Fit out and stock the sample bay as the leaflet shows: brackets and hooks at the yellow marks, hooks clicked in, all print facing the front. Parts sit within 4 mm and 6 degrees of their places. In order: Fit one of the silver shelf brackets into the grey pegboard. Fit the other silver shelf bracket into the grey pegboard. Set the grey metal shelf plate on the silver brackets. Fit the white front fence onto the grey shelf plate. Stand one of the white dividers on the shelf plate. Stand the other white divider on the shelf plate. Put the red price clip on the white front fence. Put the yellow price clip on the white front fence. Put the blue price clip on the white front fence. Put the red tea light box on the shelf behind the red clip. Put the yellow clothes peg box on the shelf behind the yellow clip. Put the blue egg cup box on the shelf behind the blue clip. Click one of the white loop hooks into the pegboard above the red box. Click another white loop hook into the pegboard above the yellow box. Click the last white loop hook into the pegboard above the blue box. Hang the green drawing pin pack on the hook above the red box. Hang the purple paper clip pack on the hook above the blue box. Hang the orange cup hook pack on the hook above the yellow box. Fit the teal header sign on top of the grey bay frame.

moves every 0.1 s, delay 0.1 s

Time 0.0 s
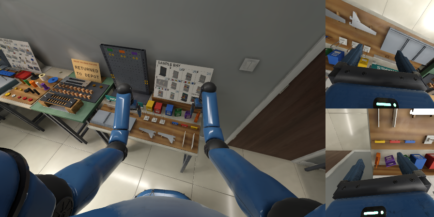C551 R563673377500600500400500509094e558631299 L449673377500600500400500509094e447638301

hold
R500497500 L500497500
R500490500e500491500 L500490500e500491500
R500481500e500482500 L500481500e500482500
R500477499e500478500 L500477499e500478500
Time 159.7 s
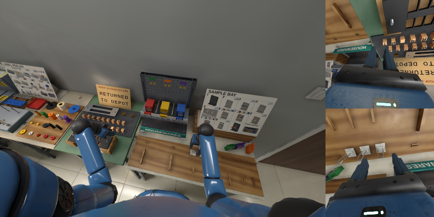C551 R556701329500600500402500519068e554653250 L420678347526591533421501561024e440653262

hold
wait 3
R497512498501502500476
R495525497501504500500
R497531498
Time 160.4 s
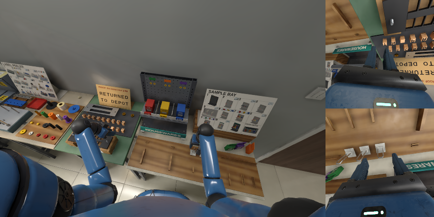C551 R556702330500600500402500519068e554653250 L420678347526591533421501561024e440653261

R499532499
R500530500
R500526500
R500520500
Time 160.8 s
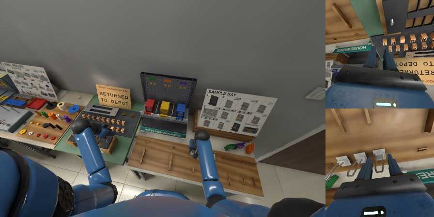C551 R555717329500600500403500522044e554653249 L420678347526591533421501561024e440653261

R500515499
R500508500
R500502500
hold
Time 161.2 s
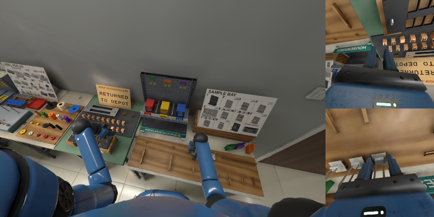C551 R555724329500600500403500522044e554653250 L420678347526591533421501561024e440653261

hold
R500500500500500501460
R500500500500500501460
R500500500500500500460
hold
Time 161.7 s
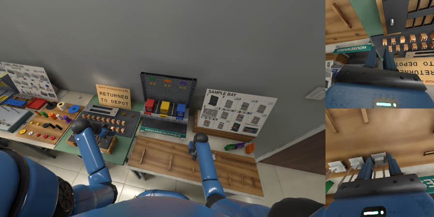C551 R555724329499600501403499522043e554653250 L420678347526591533421501561024e440653261

R500499500500500500471
hold
hold
hold
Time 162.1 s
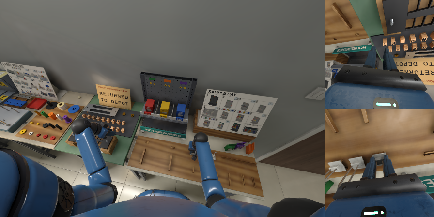C551 R555724329500600501403500522025e554653250 L420678347526591533421501561024e440653261

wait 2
R500489499
R499478500500500499500
R495470506503501497500
R489467512507502495500
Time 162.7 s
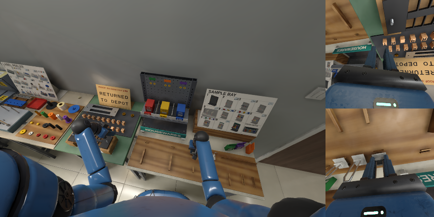C551 R555718329501600501403501523025e554653249 L420678347526591533421501561024e440653261

R483469518511502493500
R478473522514502492500
R474475524516502493500
R472476524517502494500
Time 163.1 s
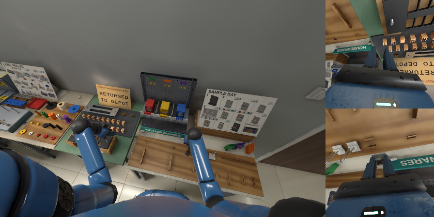C551 R547705338512597519404507527025e553653248 L420678347526591533421501561024e440653261

R471477523517502495500
R469476521518501496500
R467474520518501497500
R466473520518501497500
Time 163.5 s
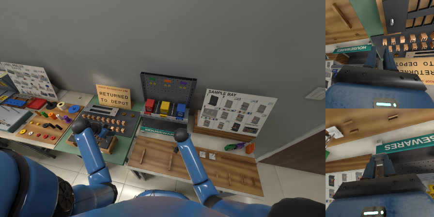C551 R533694348521588543405507531025e551653248 L420678347526591533421501561024e440653261

R465472520518500496500
R465471520517500496500
R467470521517501496500
R469470523517501496500
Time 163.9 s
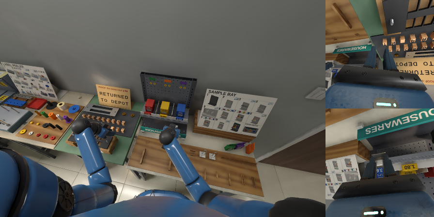C551 R520683356525574562406505533025e546652252 L420678347526591533421501561024e440653261

R471470525517501496500
R473469528518501496500
R475469531518501496500
R477469533518500496500
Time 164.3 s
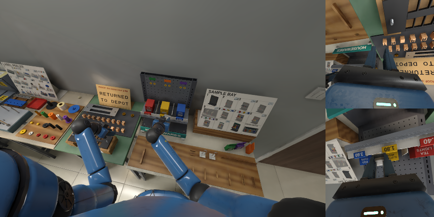C551 R507669367531553578407502536025e538650259 L420678347526591533421501561024e440653261

R477468535517499496500
R478467537517498496500
R478467539516497496500
R478468539515495496500
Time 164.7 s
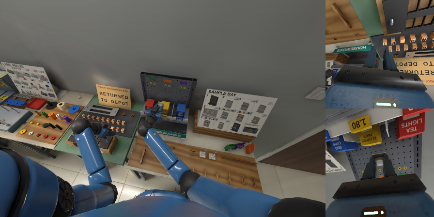C551 R497655383534529590407498536025e529645269 L420678347526591533421501561024e440653261

R478469539514494496500
R479472536513493496500
R483479527509494496500
R489487517505495497500
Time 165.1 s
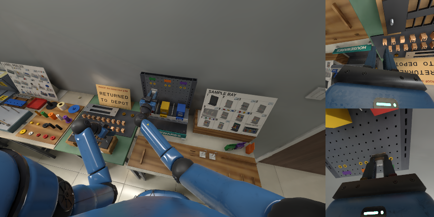C551 R486641401526505596404498526025e521637281 L420678347526591533421501561024e440653261

R494492510503497498500
R497495506502498499500
R498497504
hold
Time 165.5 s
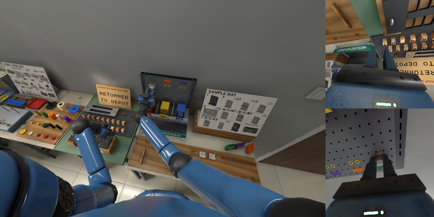C551 R483638406522500598402500522025e519634285 L420678347526591533421501561024e440653261

R499499501
R500499501501499500500
hold
R500500500500500500500
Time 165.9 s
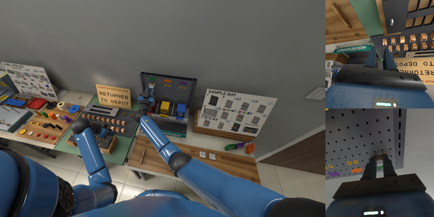C551 R483637406521499598402499521025e519633286 L420678347526591533421501561024e440653261

hold
R500499499
hold
hold
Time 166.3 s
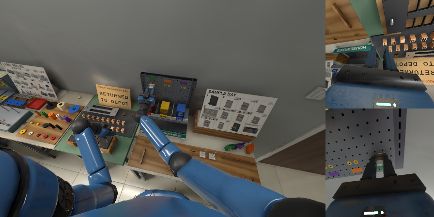C551 R483637406521499598402499521025e519633286 L420678347526591533421501561024e440653261

hold
R501500501
R501500504501501499500
R501500505
R502500505501500500500
R502500505
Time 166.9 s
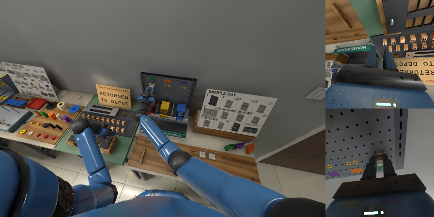C551 R483637408522498598402500522025e518632287 L420678347526591533421501561024e440653261

R502500505
R501500505
R501499506
R501499506
